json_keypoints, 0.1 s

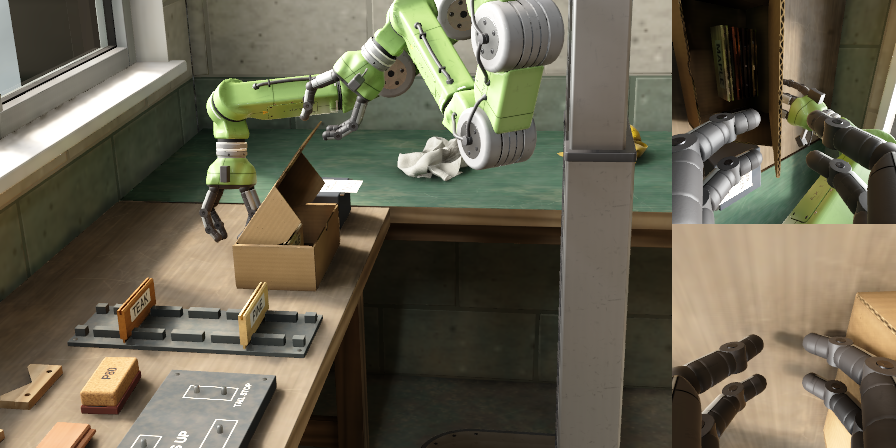R 561 7 34, 0 26 -97, -100 0 0, 30, tips 18 -23 146, 18 23 146, -18 23 147, -18 -23 146. L 371 32 267, 68 1 -73, 73 1 68, 36, tips 18 25 147, 18 -27 146, -18 -26 146, -18 27 146. Base. Camera -35 1810 745, 20 -92 -35, -98 -19 -5
{"right": {"points": [561.7, -24.0, 149.6, 586.5, 6.7, 33.5, 536.5, 6.6, 33.6], "thumb": [18.3, -23.1, 146.1], "index": [18.4, 22.9, 146.5], "middle": [-18.4, 23.0, 146.5], "ring": [-18.4, -23.1, 146.5]}, "left": {"points": [288.7, 31.0, 355.1, 390.9, 31.8, 286.3, 350.3, 31.4, 248.4], "thumb": [18.4, 25.0, 146.6], "index": [18.4, -26.5, 146.2], "middle": [-18.4, -25.7, 146.3], "ring": [-18.4, 27.1, 146.1]}, "base": [0.0, 0.0, 0.000]}

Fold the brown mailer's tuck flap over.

{"right": {"points": [561.5, -24.0, 149.5, 586.8, 6.6, 33.5, 536.0, 6.6, 33.5], "thumb": [18.3, -23.8, 146.2], "index": [18.4, 23.7, 147.3], "middle": [-18.4, 23.4, 146.6], "ring": [-18.4, -23.6, 146.6]}, "left": {"points": [295.0, 30.9, 338.8, 394.9, 32.0, 268.3, 360.7, 31.3, 235.6], "thumb": [18.4, 20.0, 146.6], "index": [18.4, -22.5, 146.2], "middle": [-18.4, -21.7, 146.3], "ring": [-18.4, 23.1, 146.1]}, "base": [-0.1, 0.1, 0.000]}
